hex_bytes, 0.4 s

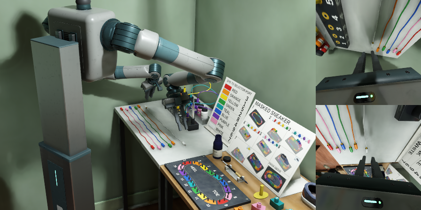R 125 905 1833, 23 86 -46, 96 -13 25, 21. L -62 903 2277, -16 82 55, -80 22 -56, 21. Base. Camera 1813, 0 39 92, 100 1 0

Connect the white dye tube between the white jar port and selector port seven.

85E7C19AC83C65B64AD5E83B8849C874E6D5A5AD5E800800800
